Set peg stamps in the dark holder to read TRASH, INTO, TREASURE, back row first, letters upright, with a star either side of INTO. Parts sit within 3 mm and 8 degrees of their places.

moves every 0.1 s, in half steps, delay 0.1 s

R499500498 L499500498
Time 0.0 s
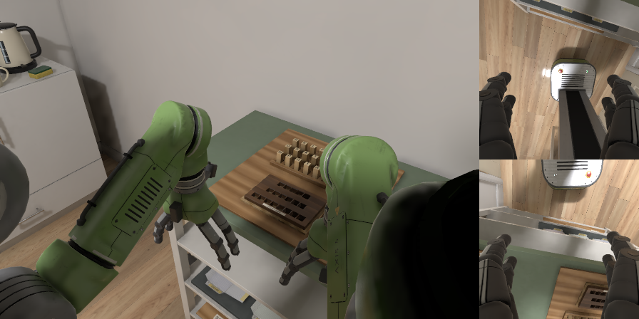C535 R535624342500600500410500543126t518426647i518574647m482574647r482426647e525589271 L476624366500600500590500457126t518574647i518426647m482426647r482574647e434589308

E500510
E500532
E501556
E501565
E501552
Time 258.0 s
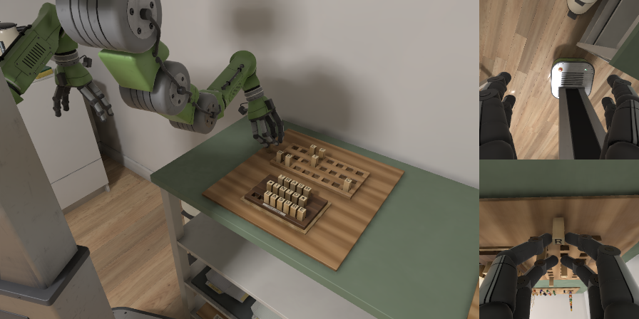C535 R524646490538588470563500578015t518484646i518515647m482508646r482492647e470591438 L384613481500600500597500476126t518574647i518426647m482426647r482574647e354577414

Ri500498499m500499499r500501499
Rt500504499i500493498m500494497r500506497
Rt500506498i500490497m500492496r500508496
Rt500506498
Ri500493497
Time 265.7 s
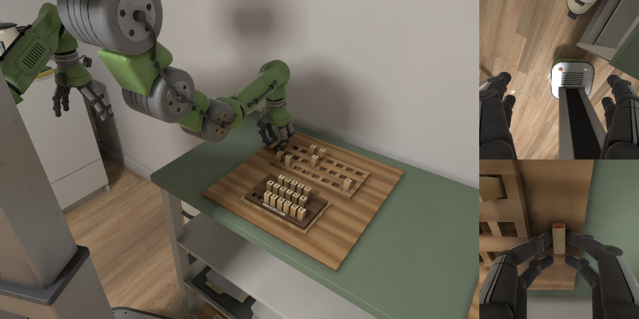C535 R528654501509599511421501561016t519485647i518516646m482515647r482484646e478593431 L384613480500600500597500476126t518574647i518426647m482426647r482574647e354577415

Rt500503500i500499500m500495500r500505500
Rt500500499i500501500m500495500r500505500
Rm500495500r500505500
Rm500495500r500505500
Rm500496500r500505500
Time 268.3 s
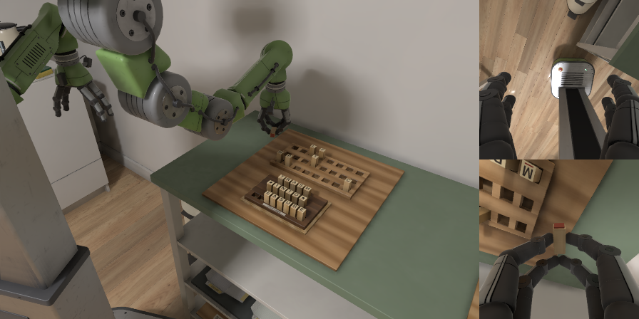C535 R525640501503599513402500520012t519487646i518515646m482506646r482494646e478590431 L384613480500600500597500476126t518574647i518426647m482426647r482574647e354577414

R490498494500460500500
R490498494500462500500
R488500494500462500500
R490498494500462500500
R490498494500460500500
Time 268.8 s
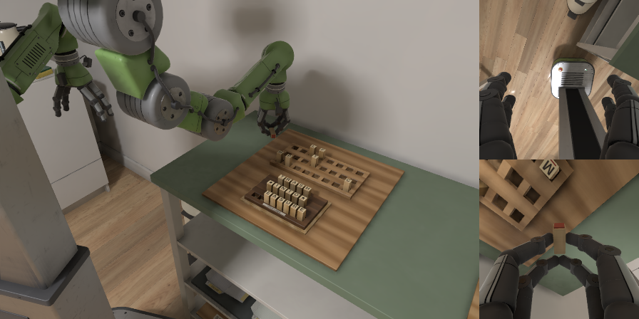C535 R523640500498599514402500481012t519487646i518515646m482506646r482494646e479590430 L384613480500600500597500476126t518574647i518426647m482426647r482574647e354577415

R490498494500460500500
R489498492500462500500
R491498491500462500500
R491498491500460500500
R489498492500460500500
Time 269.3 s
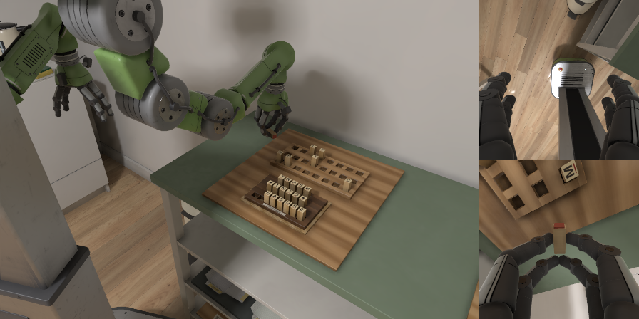C535 R521640498494599512412500452012t519487646i518515646m482506646r482494646e479590429 L384613480500600500597500476126t518574647i518426647m482426647r482574647e354577415

R489498492500460500500
R491498491500462500500
R491498491500462500500
R493498490500462500500
R491498491500460500500
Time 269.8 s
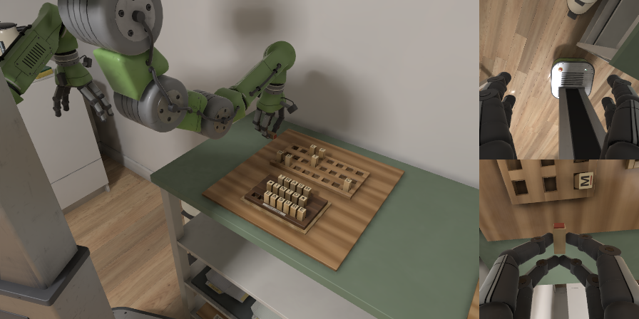C535 R519640496490599509434500425012t519487646i518515646m482506646r482494646e479589429 L384613480500600500597500476126t518574647i518426647m482426647r482574647e354577415

R491498491500460500500
R493498490500460500500
R493498490500462500500
R493498490500462500500
R494512492500470500500
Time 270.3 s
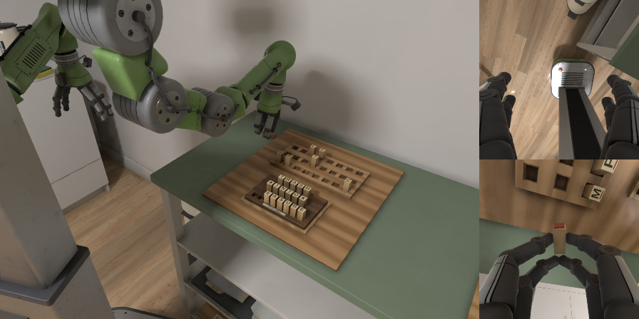C535 R517640494487599505468500405012t519487646i518515646m482506646r482494646e479587430 L384613480500600500597500476126t518574647i518426647m482426647r482574647e354577415

R497536495500484500500
R498554496
R499560498
R499552498
R499534498
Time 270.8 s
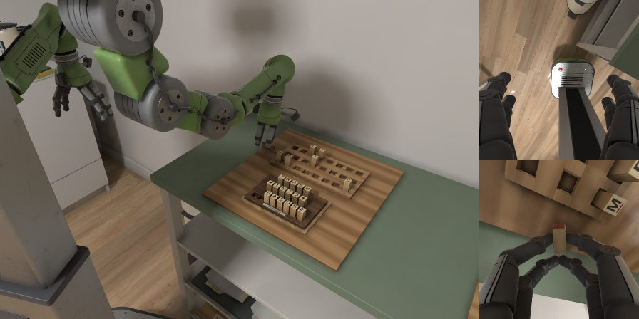C535 R517651493486599503475500403012t519487646i518515646m482506646r482494646e479589429 L384613480500600500597500476126t518574647i518426647m482426647r482574647e354578415

R496518497
hold
hold
hold
hold
Rt500503499i500496499m500496499r500504499
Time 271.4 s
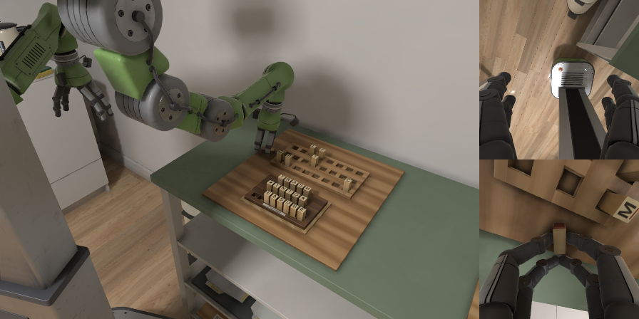C535 R516655493487599504474500403012t519487646i518515646m482506646r482494646e478590429 L384613480500600500597500476126t518574647i518426647m482426647r482574647e354578415

R499500498t500499500i500499500m500499500r500501500
Ri500501500m500501500r500499500
Rt500498500i500502500m500502500r500498500
Rt500498500i500503500m500502499r500498499
Rt500497500i500503500m500503500r500497500
Rt500491500i500509500m500512500r500489500
Rt500490500i500511500m500512500r500489500
Rt500490500i500511500m500510500r500491500
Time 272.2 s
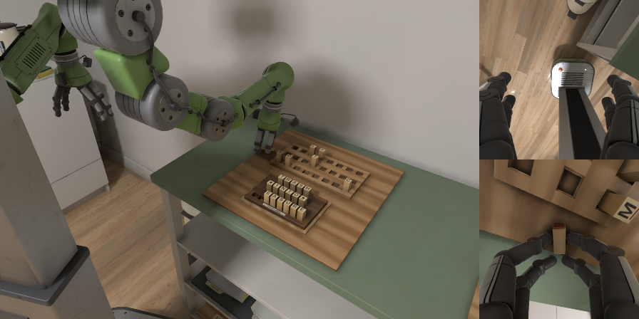C535 R517655493487599504474500403027t519479646i518522646m482516646r482484646e478590429 L384613480500600500597500476126t518574647i518426647m482426647r482574647e354577415

Ri500508501
R497492499t500499500i500502501
R497480499t500503500i500498501
R499464498i500496500
R499452498t500503500i500495500
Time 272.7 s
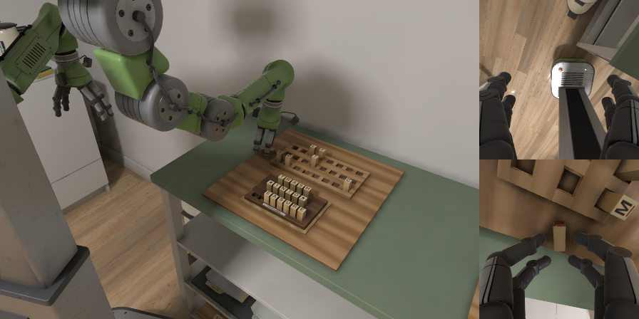C535 R516651493487599504474500403033t519476646i518526647m482521646r482480646e478590429 L384613481500600500597500476126t518574647i518426647m482426647r482574647e354577415

R500444500t500500501i500498500
R499442498t500502500i500495499m500494499r500505499
R497454499t500501500i500498500m500501500r500499500
R497476499t500502499i500497499m500497499r500502499
Rt500501501i500500501m500503501r500497501
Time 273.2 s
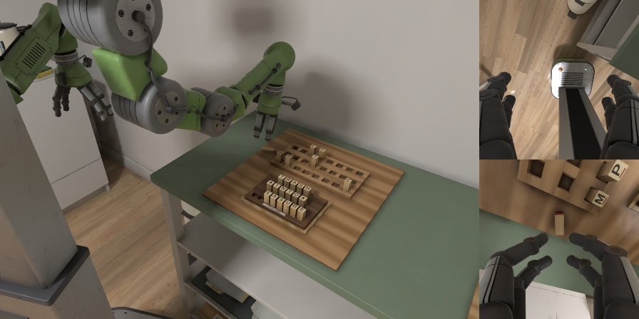C535 R516640493487599504474501403027t519478646i518521646m482519646r482481646e479587429 L384613480500600500597500476126t518574647i518426647m482426647r482574647e354577415

R499498498t500501501r500498501
hold
R499496498498500492500t500498500i500502500m500503500r500497500
R499496498494500478500r500498500
R499494498491500467500
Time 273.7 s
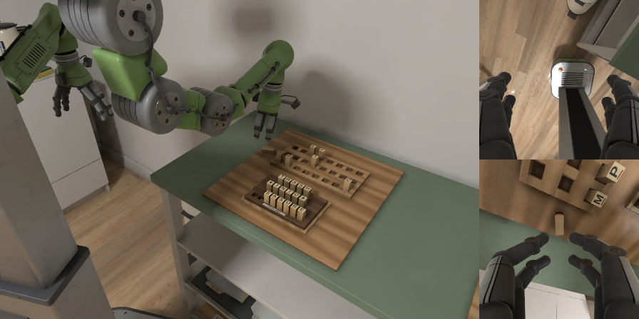C535 R517640493493600502474500403029t519478647i518523647m482522647r482478647e477587429 L384613480500600500597500476126t518574647i518426647m482426647r482574647e354577415

R496494497489500463500
R497494499490500460500
R497496499490500460500
R498496496489500463500
R498496496489500463500
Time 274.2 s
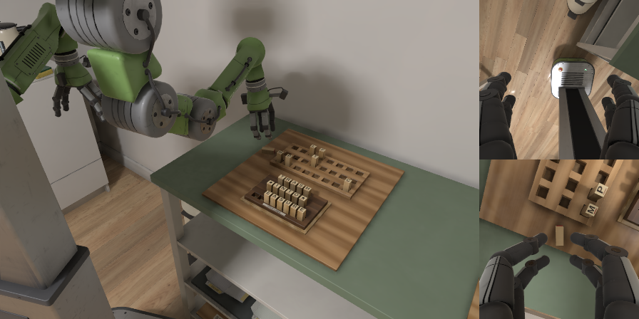C535 R518639493526596493474500403030t519477647i518523647m482523647r482477647e468590428 L383613480500600500597500476126t518574647i518426647m482426647r482574647e354577415

R499496498489500463500
R497498499491500462500
R497498499491500462500
R496498497491500462500
R496498497489500463500
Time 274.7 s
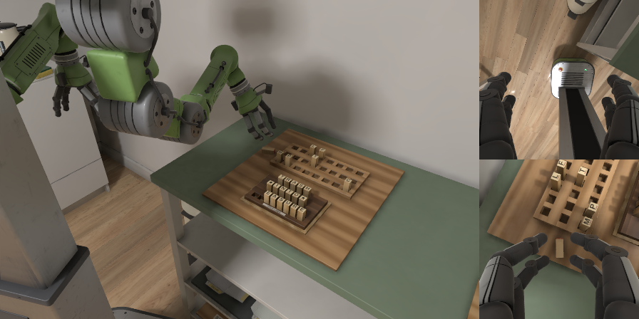C535 R518638493556582485474500403030t519477647i518523647m482523647r482477647e461593428 L383613481500600500597500476126t518574647i518426647m482426647r482574647e354577415

R496500497489500463500
R497500499490500460500
R497502499491500462500
R497500499493500470500
hold
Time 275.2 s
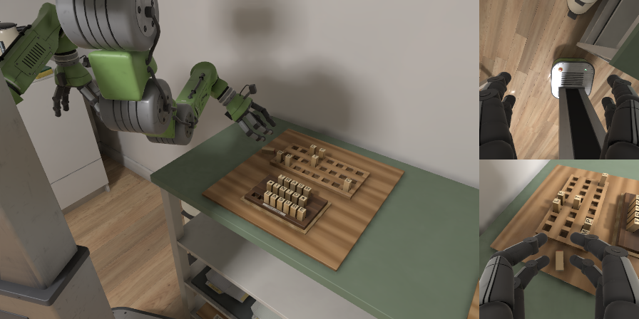C535 R518637492577561479474500403030t519477647i518523647m482523647r482477647e457594429 L383613481500600500597500476126t518574647i518426647m482426647r482574647e354577415

hold
R501500497500500500500
hold
hold
R497532499t500502499i500497499m500497499r500503499
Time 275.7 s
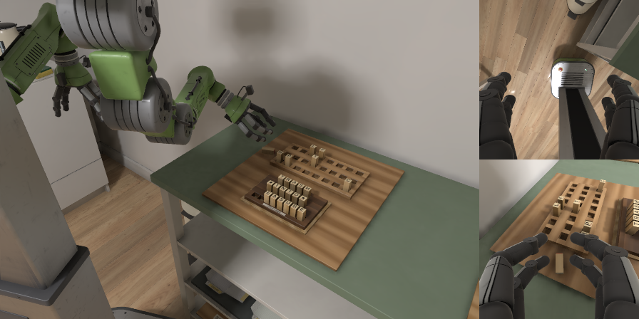C535 R519638492579557479474500404030t519477647i518523647m482523647r482477647e457594430 L383613480500600500597500476126t518574647i518426647m482426647r482574647e354577415

R497564499500502500500t500506498i500492498m500492498r500508498
R497566499t500502500i500498500m500498500r500502500
R498544501t500504499i500495499m500495499r500505499
R497530499t500498501i500503501m500503501r500497501
R498520496i500502501
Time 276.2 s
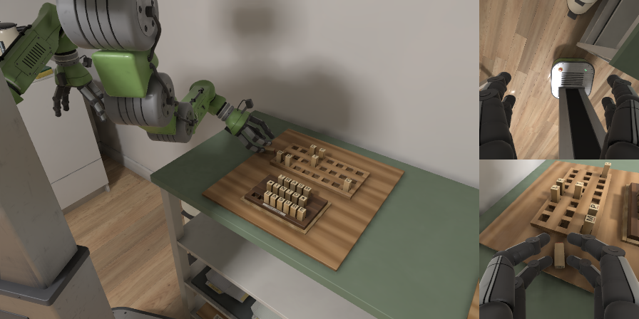C535 R518650493579557477473500404021t519481646i518518646m482518646r482483646e457595433 L383613481500600500597500476126t518574647i518426647m482426647r482574647e354577415

R500510496
hold
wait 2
Rt500505500i500495500m500495500r500504500
hold
R499498498t500505500i500495500m500495500r500505500
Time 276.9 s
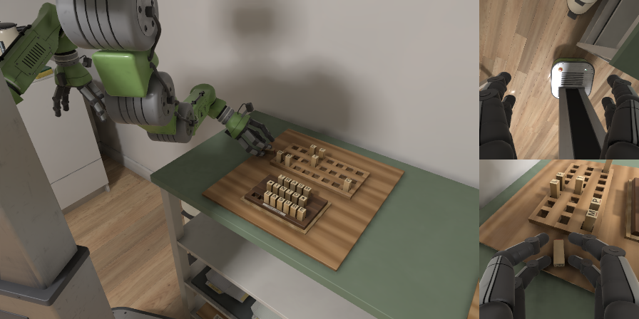C535 R518652492579557478473500404021t519482647i518519647m482519647r482481646e457595433 L383613481500600500597500476126t518574647i518426647m482426647r482574647e354577415

Rt500505500i500495500m500495500r500505500
Rt500505500i500495500m500495500r500505500
Rt500505500i500494500m500495500r500505500
Rt500505500i500494500m500500499r500499500
Rt500505500i500494499m500500499r500499499
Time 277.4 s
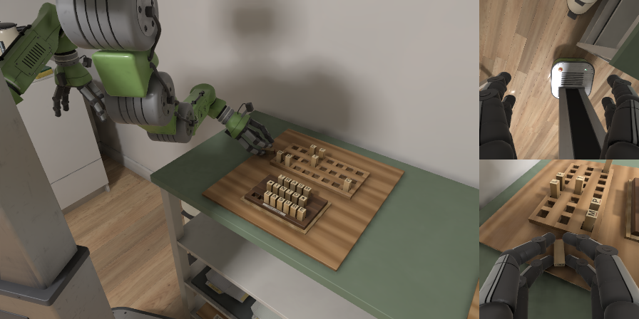C535 R518652492579557478473500404007t519489647i518512647m482515647r482485647e457595433 L383613480500600500597500476126t518574647i518426647m482426647r482574647e354577415

Rt500505500i500494500
Rt500501499i500498499m500497499r500504499
Rt500503498i500494497m500492498r500509498
Rt500507496i500488494m500486495r500515495
Rt500510495i500485492m500483493r500518493
